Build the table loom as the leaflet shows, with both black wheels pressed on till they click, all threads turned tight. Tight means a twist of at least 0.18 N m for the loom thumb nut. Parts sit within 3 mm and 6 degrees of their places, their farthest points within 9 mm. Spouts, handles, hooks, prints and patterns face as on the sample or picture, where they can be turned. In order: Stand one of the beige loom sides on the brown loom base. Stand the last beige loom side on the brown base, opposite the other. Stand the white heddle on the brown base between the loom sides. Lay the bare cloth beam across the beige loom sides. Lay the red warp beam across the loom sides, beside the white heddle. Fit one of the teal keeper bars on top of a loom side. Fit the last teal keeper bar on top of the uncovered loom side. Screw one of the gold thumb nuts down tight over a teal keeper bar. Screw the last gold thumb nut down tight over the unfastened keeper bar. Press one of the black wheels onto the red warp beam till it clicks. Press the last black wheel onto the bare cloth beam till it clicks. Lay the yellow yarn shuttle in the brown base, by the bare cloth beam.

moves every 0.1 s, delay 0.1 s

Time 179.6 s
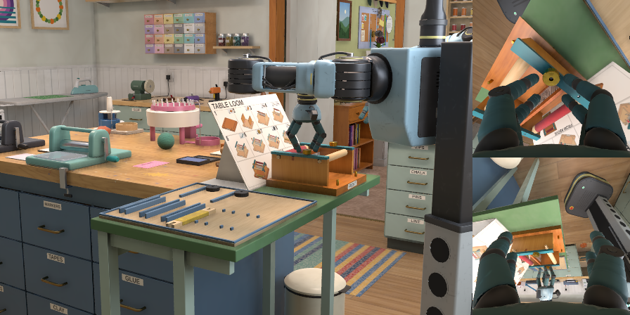C511 R625563754466588466571500430112t519434631i519566631m481566631r481434631e690498713 L553577695498600508405501469033t519525631i519475631m481476631r481524631e508520630

L497501497500476500500i500512500m500512500r500488500
L499500498500489500500t500494500i500506500m500506500r500494500
Lt500497499i500508497m500505498r500495498
Lt500492496i500516493m500512494r500489494
Lt500487493i500523488m500518490r500482490
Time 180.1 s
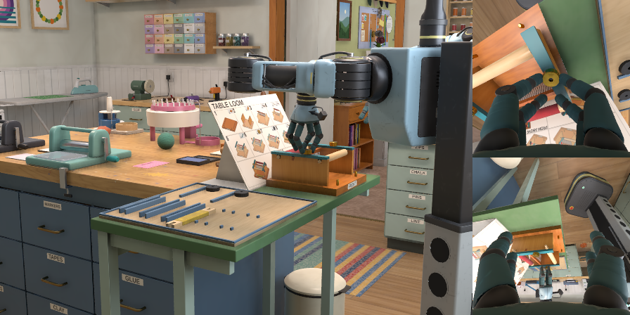C511 R625563754466588466571500430112t519434631i519566631m481566631r481434631e690498713 L553577695496600507414501449020t519518631i519482632m481487630r481513630e508519630

Li500522490m500515492r500485492
Lt500484494i500524490m500512495r500488495
L501499499500508500500i500523490m500511495
L503499500500522500500
L506499501500539500500
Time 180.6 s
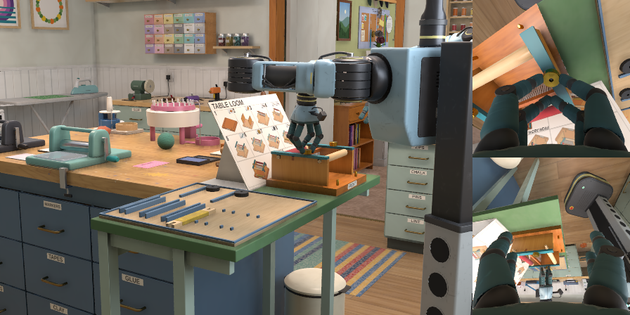C511 R625563754466588466571500430112t519434631i519566631m481566631r481434631e690498713 L553577695497600508410501457018t519517630i519483631m481494627r481506627e508519630

L508499500500555500500
L510500499500565500500
L511500497500571500500
L511500495500573500500e500501502
L510499493501573500500e501500503
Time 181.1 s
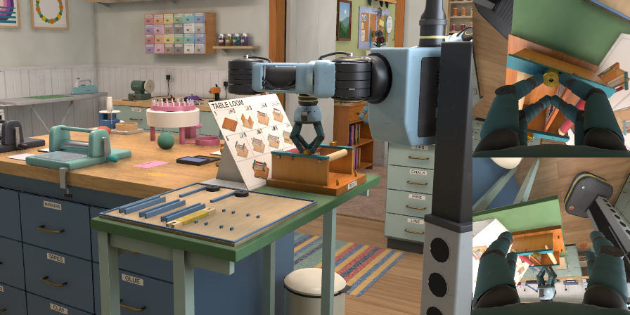C511 R625563754466588466571500430112t519434631i519566631m481566631r481434631e690498713 L556577695504600507407501536018t519517630i519483631m481494627r481506627e508520630

L508500491501573500500e501500502
L506500490500573500500e501501502
L504500489500573500500e501501502
L502500488500573500500
L500500488500573500500
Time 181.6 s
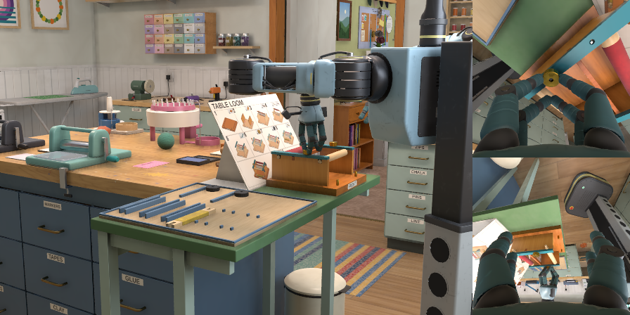C511 R625563754466588466571500430112t519434631i519566631m481566631r481434631e690498713 L559577691508600501487501599018t519517630i519483631m481494627r481506627e508520630

L497500488500573500500
L495500489500573500500
L493500491500573500500
L491500492500573500500
L490500494500573500500
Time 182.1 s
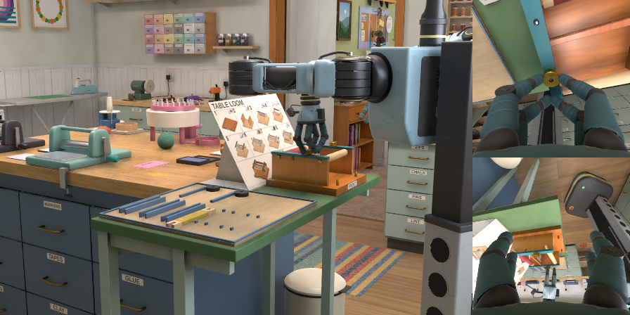C511 R625563754466588466571500430112t519434631i519566631m481566631r481434631e690497713 L558577687504600493581501559018t519517630i519483631m481494627r481506627e508521630

L489500496500573500500
L489500499500574500500e500497501
L489500501499574500500e501496502
L490500503500573500500e500495500
L491500505500573500500
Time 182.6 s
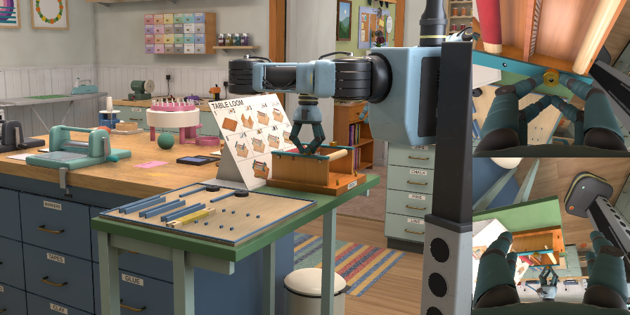C511 R625563754466588466571500430112t519434631i519566631m481566631r481434631e690498713 L553577687495600493585501447018t519517630i519483631m481494627r481506627e508520630

L492500507500573500500
L494500509500573500500
L497500509500573500500
L499500509500570501500
L501500508500564501500
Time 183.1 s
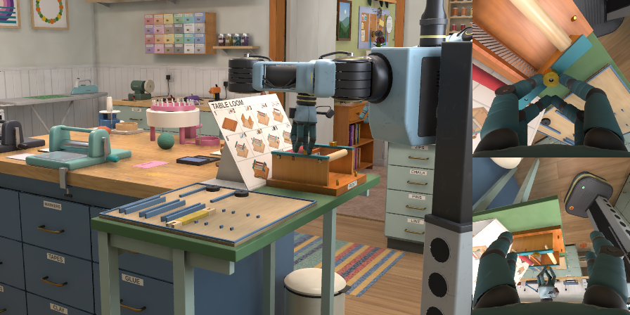C511 R625563754466588466571500430112t519434631i519566631m481566631r481434631e690498713 L551578691492600501495500400018t519517630i519483631m481494627r481506627e508519630

L501500506500551500500t500492497i500513495m500506497r500494497
L501500503500532500500t500501500i500501500m500499500r500499500
L501500501500516500500t500502500i500498500m500498500r500502500
Lt500504500i500496500m500496500r500504500
L500500499t500508500i500492499m500488501r500513501
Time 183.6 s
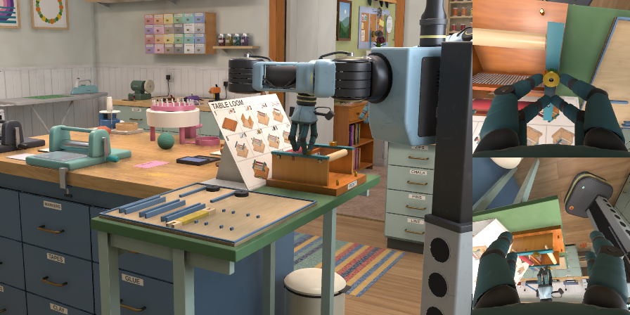C511 R625563754466588466571500430112t519434631i519566631m481566631r481434631e690498713 L551578693493600504450500413023t519520630i519480631m481492628r481508628e508520630

Lt499509500m500486502r500515502
Lt499504501i500496500m500487503r500513503
Lm500491502r500509502
L500499498501498500500
L499498497501486500500t500499500r500503501
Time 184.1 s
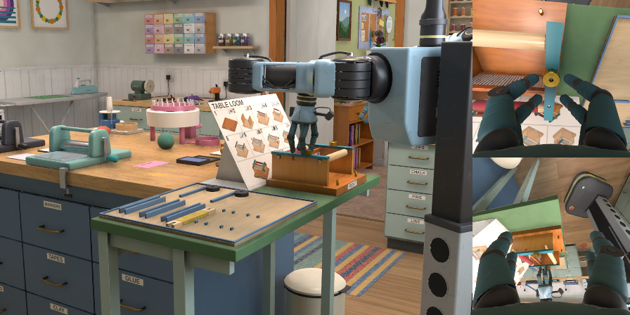C511 R625563754466588466571500430112t519434631i519566631m481566631r481434631e690498713 L551578693493600504450500413036t518526631i519474631m481476631r481523630e508520630

L498496495500471500500
Re498502501 L498496492500452500500e501496501
L499496490500439500500r500501500
L501497488500431500500
L503498488500428500500
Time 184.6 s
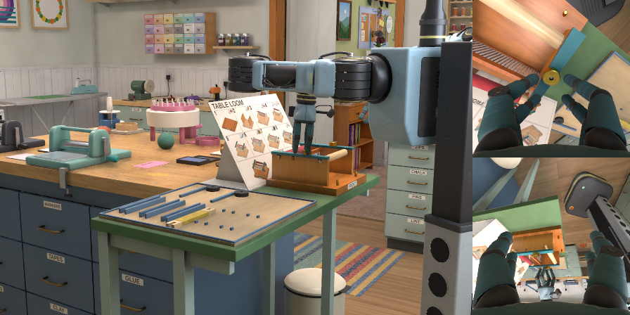C511 R625563754466588466571500430112t519434631i519566631m481566631r481434631e690498713 L550576691491600500505501400035t518526631i519474631m481475631r481525631e508519630

L505499489500427500500
L507500490500427500500
L508500492500427500500
L509500494500427500500e500500502
L510499496500427500500e500500501
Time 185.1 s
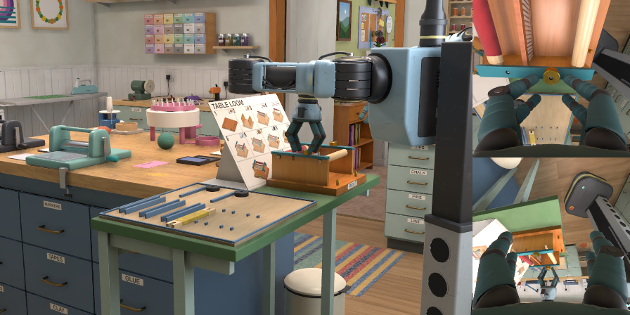C511 R625563754466588466571500430112t519434631i519566631m481566631r481434631e690498713 L554576687497600492594501467035t518526631i519474631m481475631r481526631e508520630

L511499498500427500500e500500501
L511500501500427500500e500502501
L510499503500428500500e500501501
L509499505500428500500e500501501
L507499507500427500500e500499499
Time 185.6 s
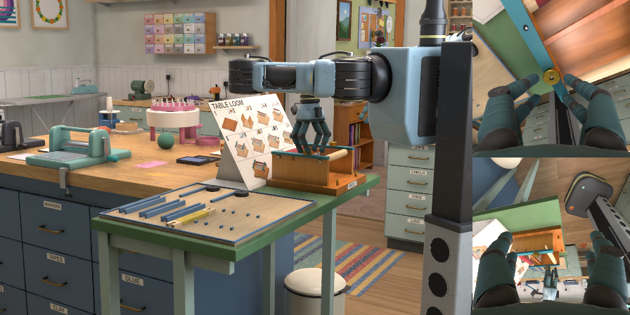C511 R625563754466588466571500430112t519434631i519566631m481566631r481434631e690498713 L558576687504600493581501558035t518526631i519474631m481475631r481526631e508520630

L505500508500427500500
L503500509500427500500
L501500509500427500500
L499499509501427500500
L496499509501427500500
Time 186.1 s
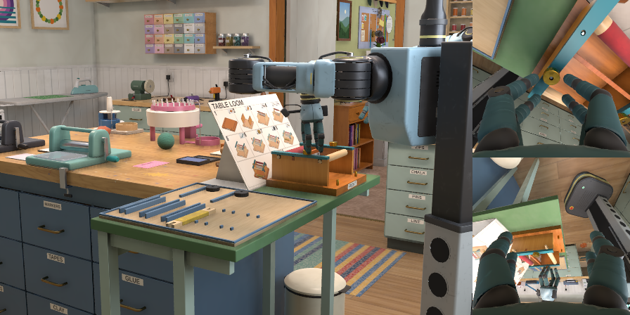C511 R625563754466588466571500430112t519434631i519566631m481566631r481434631e690498713 L559576692508600501477501597035t518526631i519474631m481475631r481526631e508520630

L494499508501427500500e501496501
L493500507500427499500e500496500
L491500505500427499500
L490500503500427500500
L489501500500428500500
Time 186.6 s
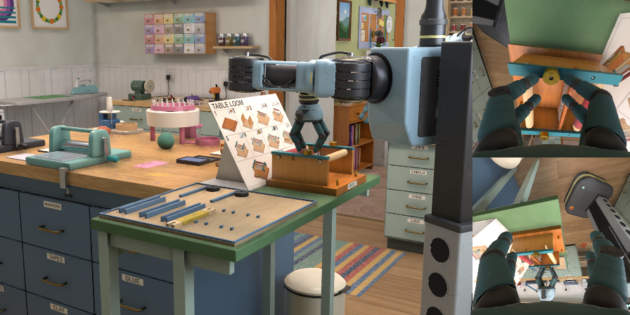C511 R625563754466588466571500430112t519434631i519566631m481566631r481434631e690498713 L557576695504600508407501536035t518526631i519474631m481475631r481526631e508519630

L490502498500433500500
L491503497500441500500t500494500i500506500m500505500r500494500
L494502497500458500500t500488500i500512500m500511500r500488500
L497501497500476500500t500488500i500512500m500511500r500488500
L499500498501489500500t500495500
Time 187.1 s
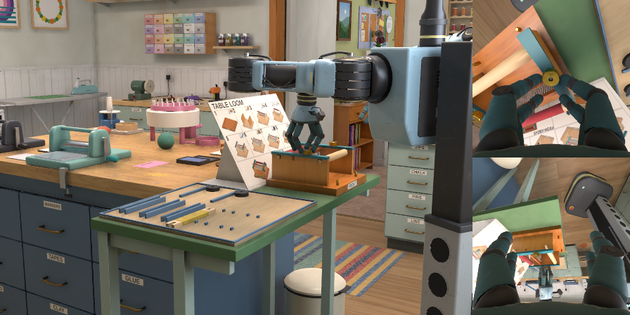C511 R625563754466588466571500430112t519434631i519566631m481566631r481434631e690498713 L553577695497600507411501454022t518518631i519480631m481481631r481519631e508519630

Lt500496498i500508497m500505498r500495498
Lt500490495i500517493m500511495r500489494
Lt500485493i500522489m500516492r500484491
Lm500513493
Lt500483494i500524490m500511495r500489495
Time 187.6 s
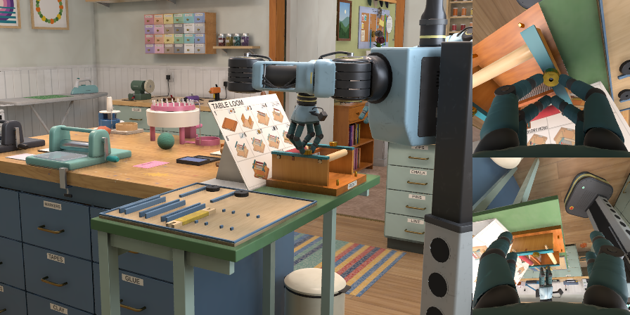C511 R625563754466588466571500430112t519434631i519566631m481566631r481434631e690498713 L553577695496600508414501449019t518517631i519482631m481494627r481506626e508519630

L501500499500508500500i500524490
L503499500500522500500e501496501
L506500501500539500500
L509500501500555500500
L510500499500565500500
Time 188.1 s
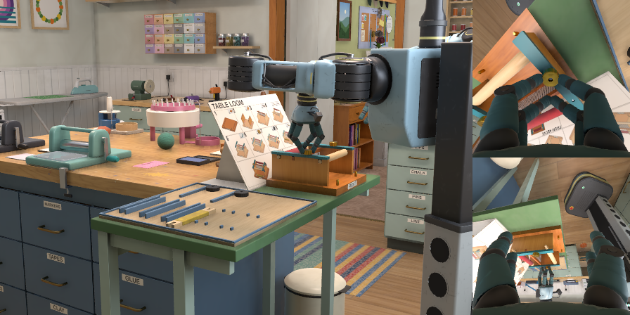C511 R625563754466588466571500430112t519434631i519566631m481566631r481434631e690498713 L554577695499600509403501476018t518516631i519482631m481494627r481506627e508518630

L511500497500571500500
L511500495500573500500
L510500493500573500500
L508500491501573500500e501502502
L506500489501573500500e500501501
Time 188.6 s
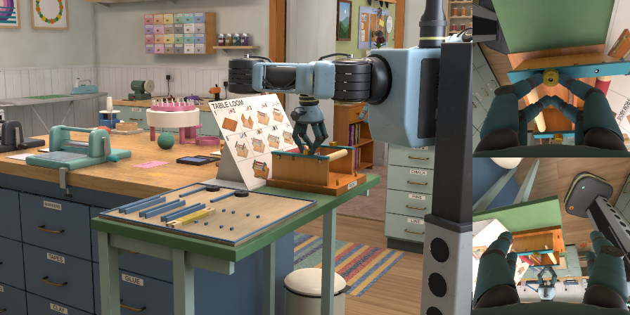C511 R625563754466588466571500430112t519434631i519566631m481566631r481434631e690498713 L559577694507600504438501578018t518516631i519482631m481494627r481506627e508520630

L504500488501573500500e500500501
L502500488500573500500e500501502
L500500488500573500500e501501502
L497500488500573500500e501501502
L495500489500573500500e500501501
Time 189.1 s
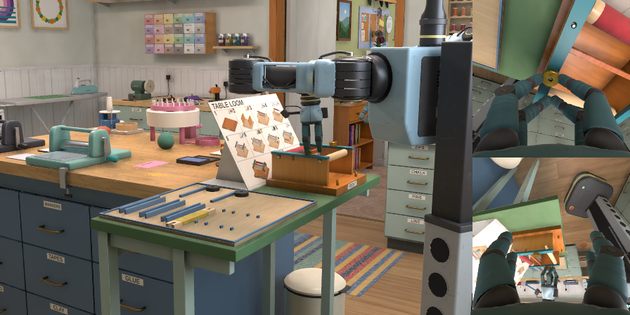C511 R625563754466588466571500430112t519434631i519566631m481566631r481434631e690498713 L559577689507600496539500592018t518516631i519482631m481494627r481506627e508520630

L493500490500573500500e501500501
L491500492500573500500
L489500494500574500500
L488500497500574500500
L489500499500573500500
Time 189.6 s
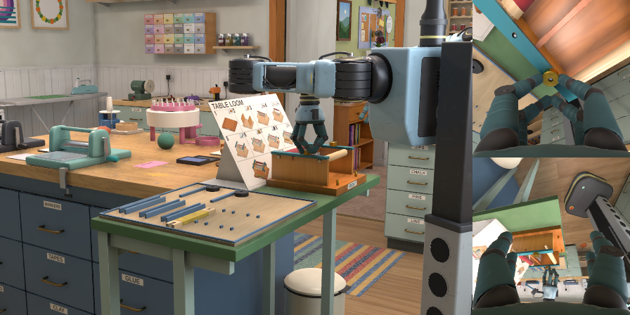C511 R625563754466588466571500430112t519434631i519566631m481566631r481434631e690498713 L556577686501600492598500519018t518516631i519482631m481494627r481506627e508520630

L489500502500573500500
L490500503500573500500
L491500505500573500500e501495501
L492500507500573501500
L494500509500573501500
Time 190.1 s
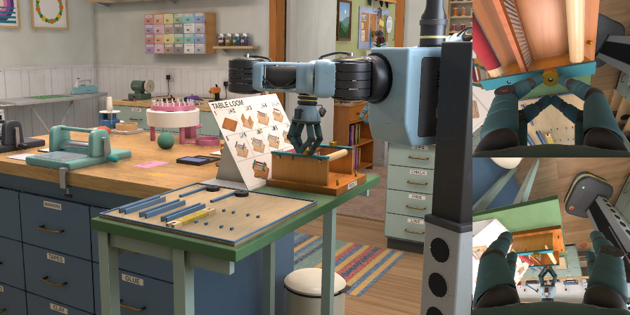C511 R625563754466588466571500430112t519434631i519566631m481566631r481434631e690498713 L551577688493600496555500417018t518516631i519482631m481494627r481506627e508519630

L497500509500573500500
L499500509500570500500
L501500509500565500500
L502500506500551500500t500492498i500513496m500505498r500495498
L502500503500532500500t500501500i500501500m500499500r500499500
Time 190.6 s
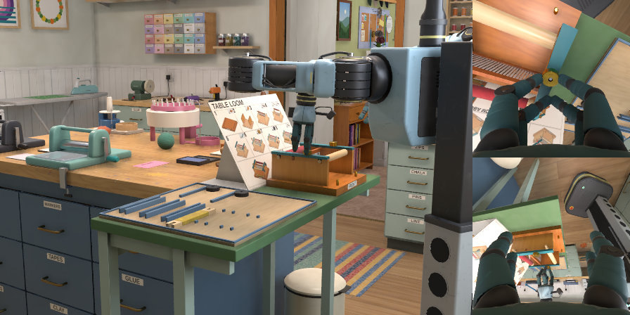C511 R625563754466588466571500430112t519434631i519566631m481566631r481434631e690498713 L551578692492600503468500405018t518516631i519482631m481494627r481506627e508519630

L501500501500516500500t500502500i500498500m500498500r500502500
Lt500504500i500496500m500496500r500504500
Lt500508499i500491499m500489501r500512501
Lt500508500m500486503r500514503
Lt500505500i500497500m500487503r500513503
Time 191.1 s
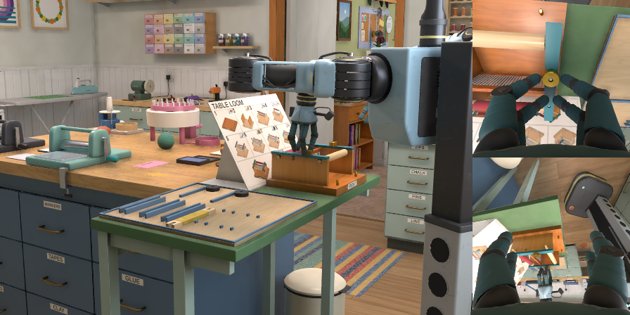C511 R625563754466588466571500430112t519434631i519566631m481566631r481434631e690498713 L551578693493600504449500414034t518524631i519474631m481484629r481515628e508519630

Lm500491502r500509502
L500499498501497500500r500506501
L499498497501486500500i500501500m500497501r500504501
L498496494500470500500
L498496492500452500500
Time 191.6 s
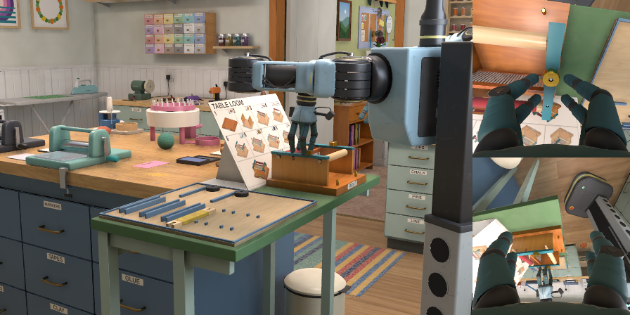C511 R625563754466588466571500430112t519434631i519566631m481566631r481434631e690498713 L551577693492600504462501407036t518526631i519474631m481475631r481525631e508519630

L499496490500439500500m500499500e502497503
L501497489500432500500e502497503
L503498488500429500500
L505499489500427500500
L507500490500427500500
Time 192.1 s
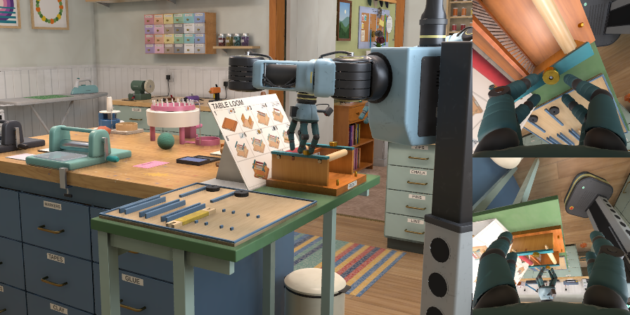C511 R625563754466588466571500430112t519434631i519566631m481566631r481434631e690498713 L551576689492600497545501411036t518526631i519474631m481474631r481525631e508518630

L508500492500427500500
L510500494500427500500
Re498502501 L510499496500427500500e501500501
L511499498500427500500e501500502
L510499501500427500500e501500501
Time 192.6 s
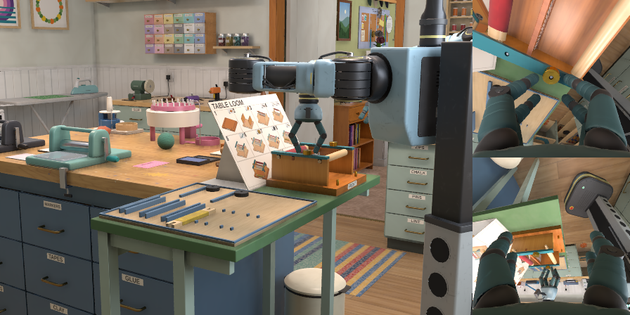C511 R625563754466588466571500430112t519434631i519566631m481566631r481434631e690498713 L555576686500600492600501508036t518526631i519474631m481474631r481525631e508519630

L510500503500427499500e500501500
L509500505500427499500
L507500507500427500500
L505499508500427500500
L503499509500427500500
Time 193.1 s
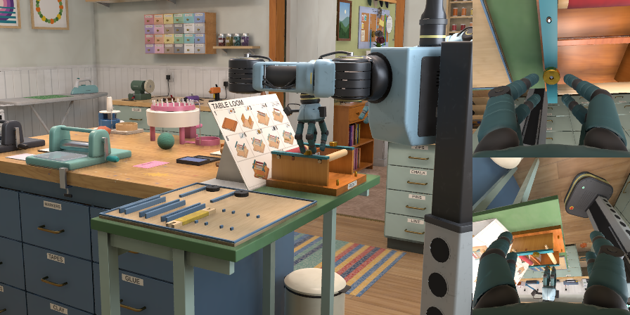C511 R625563754466588466571500430112t519434631i519566631m481566631r481434631e690498713 L559576689507600495550500587036t518526631i519474631m481474631r481525631e508519630

L501499509500427500500e500498500
L499500509500427500500e500497500
L497500509501427500500e500496500
L494500508501427500500e501496501
L492499507501427500500
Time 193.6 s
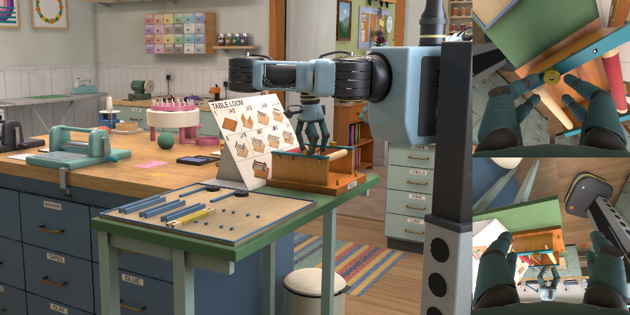C511 R625563754466588466571500430112t519434631i519566631m481566631r481434631e690498713 L559576693507600504447500585036t518526631i519474631m481474631r481525631e508519630

L491499505500427499500
L490500502500427499500
L489501500500427500500
L490502498500432500500
L492503497500441500500t500494500i500506500m500506500r500494500
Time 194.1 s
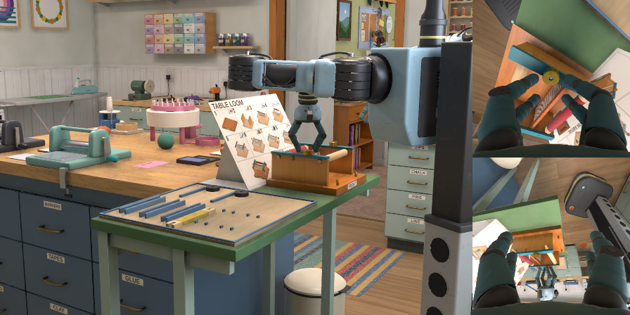C511 R625563754466588466571500430112t519434631i519566631m481566631r481434631e690498713 L555576696500600509400500495036t518526631i519474631m481474631r481525631e508518630

L494503497500459500500t500488500i500512500m500512500r500488500
L497502497500476500500t500488500i500512500m500512500r500488500
L499500498500489500500t500496500i500504500m500504500r500497500
Lt500496497i500510496m500506497r500494497
Lt500490494i500518491m500513493r500487493
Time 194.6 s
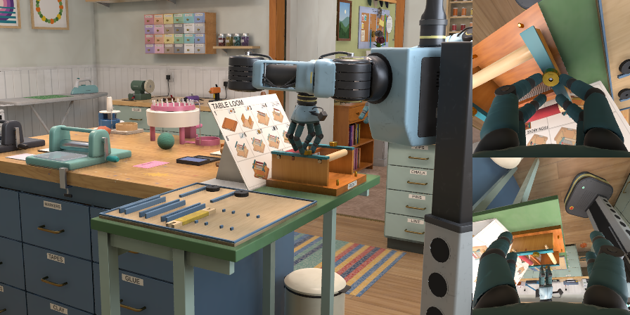C511 R625563754466588466571500430112t519434631i519566631m481566631r481434631e690498713 L553577695496600507414500449022t518518632i519480632m481485631r481515631e508518630

Lt500486493i500523489m500518491r500482491
Li500521490m500513493r500486493
Lt500485495i500522491m500510496r500490496
Lm500509496
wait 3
L502499499500514500500e500496500
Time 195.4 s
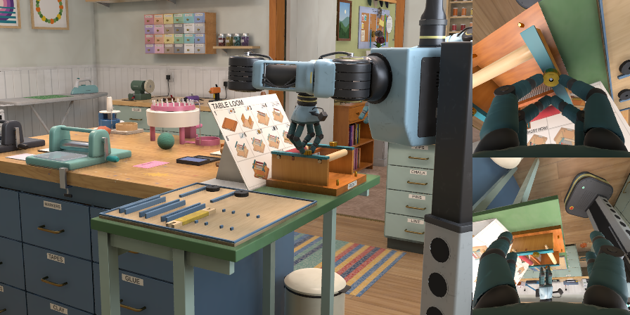C511 R625563754466588466571500430112t519434631i519566631m481566631r481434631e690498713 L553577695496600508414500449019t518517630i519482631m481494627r481505627e508518630

L504499500500529500500
L507499501500547500500
L509499500500559500500
L510499498500567500500
L510499496501570500500
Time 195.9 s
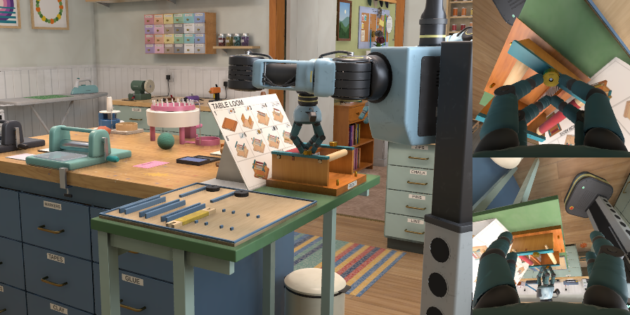C511 R625563754466588466571500430112t519434631i519566631m481566631r481434631e690498713 L556577696501600508401500512019t518517630i519482631m481494627r481505627e508518630

L510499494501571500500
L509499492500571500500
L507499491500570500500
Re497501501 L505499490500570500500e501499502
L503499489500571500500
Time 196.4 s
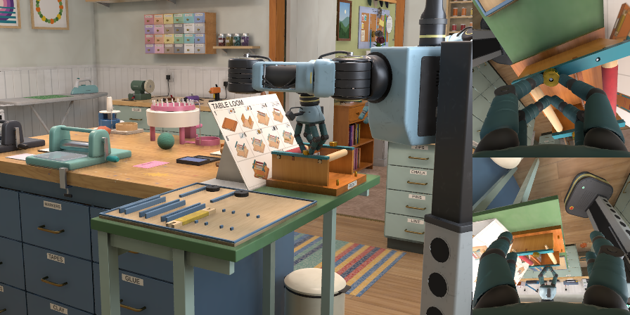C511 R625563754466588466571500430112t519434631i519566631m481566631r481434631e690498713 L559577693508600503460500592019t518517630i519482631m481494627r481505627e508519630

L501499488500571500500
L499499488500571500500
L497499489500571500500
L495499490500571500500
L493499491500571500500
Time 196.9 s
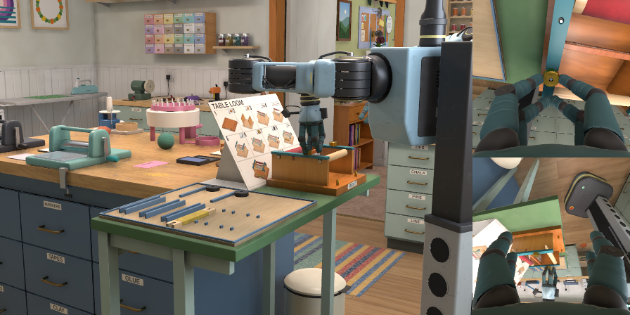C511 R625563754466588466571500430112t519434631i519566631m481566631r481434631e690498713 L559577688507600494559500581019t518517630i519482631m481494627r481505627e508520630

L492499492500571500500
L491499494500570500500e501498500
L491499496500565500500e501497502
L492499498500556500500e500496500
L494499499500538500500
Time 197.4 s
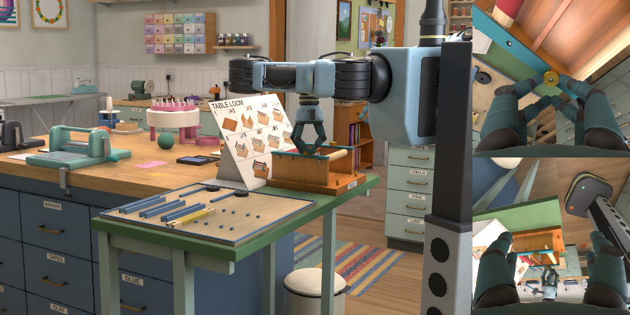C511 R625563754466588466571500430112t519434631i519566631m481566631r481434631e690498713 L555577686500600491600500504019t518517630i519482631m481494627r481505627e508520631

hold
hold
Li500523490r500491495
hold
hold
L499499499500507500500t500481492i500530485m500516491r500485491
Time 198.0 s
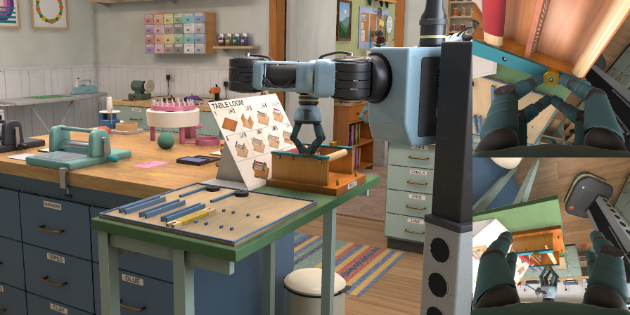C511 R625563754466588466571500430112t519434631i519566631m481566631r481434631e690498713 L554578686498600491598500479019t518517630i519482631m481494627r481505627e508519631

L498499499500513500500i500531484m500517490r500483490
L497499499501518500500t500479491i500532483m500518489r500482489
L497499500501519500500
L497499500500519500500
L498499500500519500500
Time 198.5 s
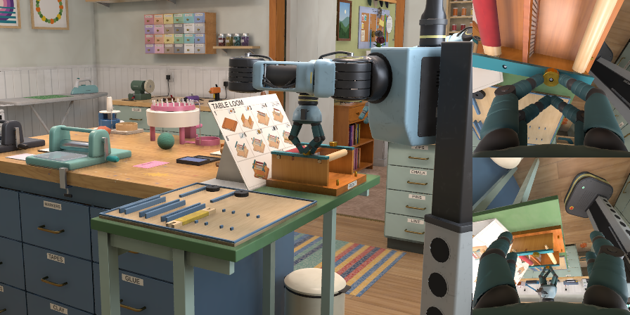C511 R625563754466588466571500430112t519434631i519566631m481566631r481434631e690498713 L553578687496600492590501457018t518517630i519483631m481494627r481505627e508519631

L498499500500519500500
L498499500500520500500
L497499501500520500500
L497499501500520499500
L498499501500519499500
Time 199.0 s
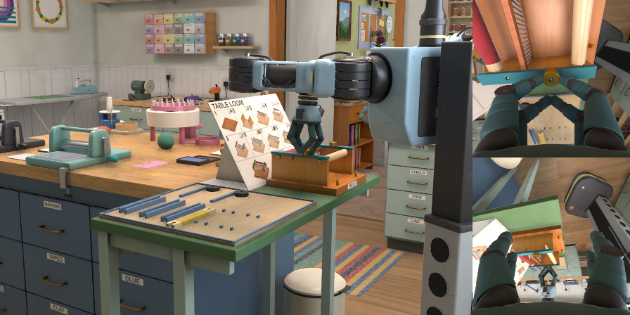C511 R625563754466588466571500430112t519434631i519566631m481566631r481434631e690498713 L552578687494600493576500435018t519517630i519483631m481494627r481505627e508519631

L498499501500519500500
L498499501501519500500
L498499501501520500500
L498499501500520500500
L499499501500519500500
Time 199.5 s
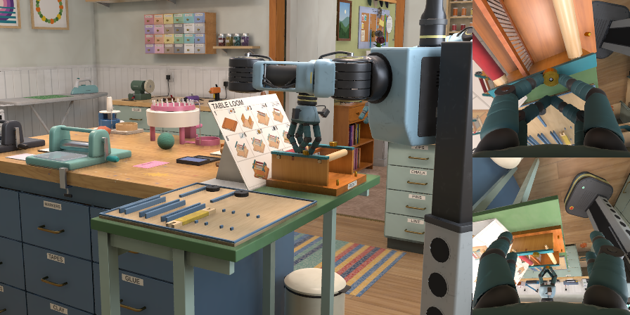C511 R625563754466588466571500430112t519434631i519566631m481566631r481434631e690498713 L551578689492600496553500415018t519517630i519483631m481494627r481505627e508519630

L499499501500515500500
L500499500500511500500
L500499500500508500500
L500499499500507500500
L500499499500500500500
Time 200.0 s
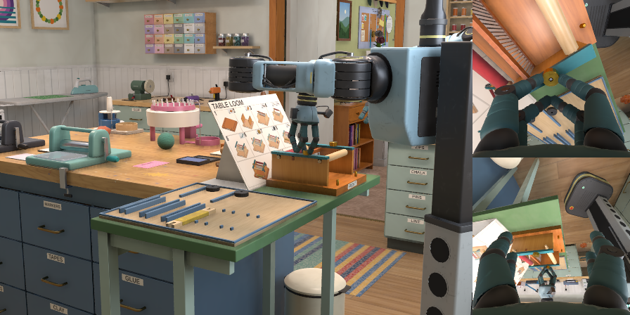C511 R625563754466588466571500430112t519434631i519566631m481566631r481434631e690498713 L551578689491600497538500407018t519516630i519483631m481494627r481505627e508519631

hold
hold
hold
hold
L500500499500502500500
L500499499500504500500t500477489i501536478m500521486r500479486
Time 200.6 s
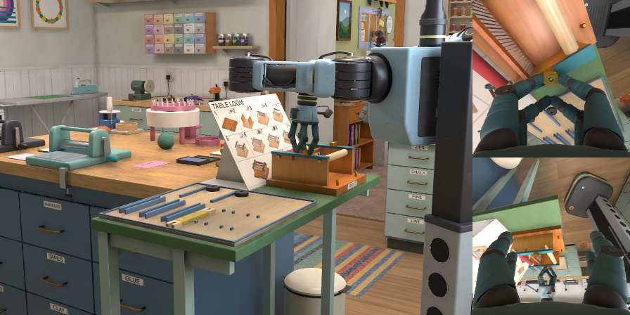C511 R625563754466588466571500430112t519434631i519566631m481566631r481434631e690498713 L551578689491600496540500408018t519516630i519483631m481494627r481505627e508519631

L500499499500507500500i501537477m500522485r500478485
L499499500500509500500i501537477
L500499500500510500500t499477489i501537477
L500499500500510500500
L500499500501508500500
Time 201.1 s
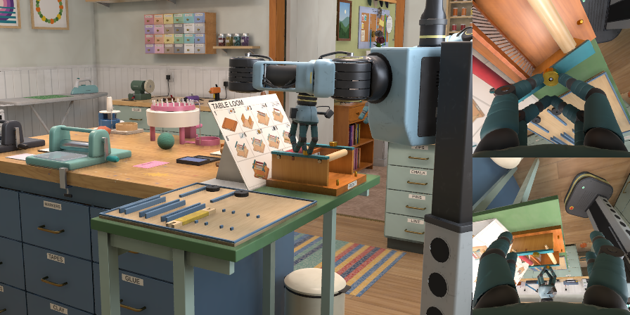C511 R625563754466588466571500430112t519434631i519566631m481566631r481434631e690498713 L551578690491600497530500405017t520516630i519483631m481495626r481505627e508519631

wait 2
Li501537477
Li501537477
Li501537477
Li502537477
L500499499500502500500i502537477
L500499499500503500500i502537477
L500499499500505500500i502537477
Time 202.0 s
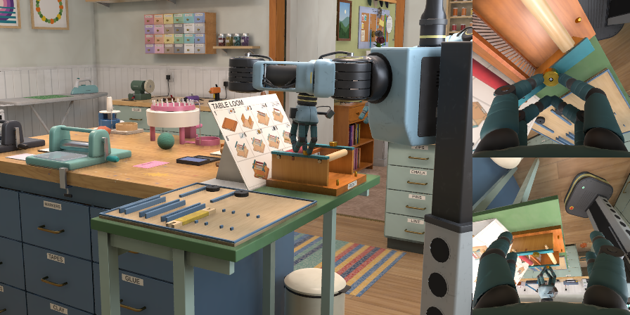C511 R625563754466588466571500430112t519434631i519566631m481566631r481434631e690498713 L551578690491600498525501403017t519516630i519483631m481495626r481505627e508519631

L500499499500506500500i502537477
L500499499500506500500i502537477
L500500499500505499500i502537477
Li502537477
Li502537477
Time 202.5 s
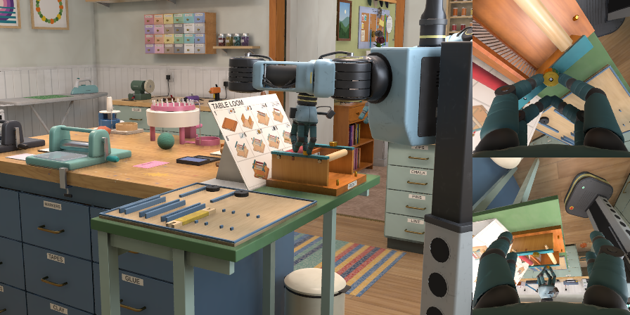C511 R625563754466588466571500430112t519434631i519566631m481566631r481434631e690498713 L551578690491600499518500402017t519516630i519483631m481495626r481505627e508519631

L500499499500501500500i502537477
Li502537477
Li503537477
Li503537477
L500499499500502500500i503537477
L500499499500503500500i503537477
L500499499500504500500i503537477
